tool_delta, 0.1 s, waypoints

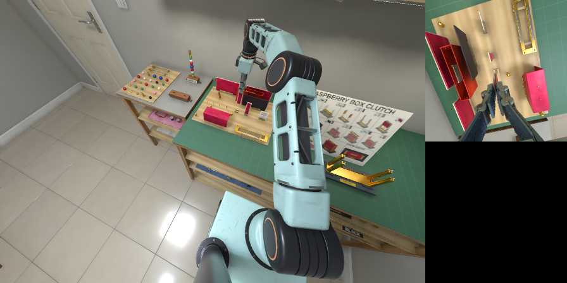R 163 526 666, 0 100 2, -40 2 -92, 5. Base. Camera 720, 0 85 52, 100 0 0

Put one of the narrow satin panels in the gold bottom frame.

R526510450506498508495 B500499500
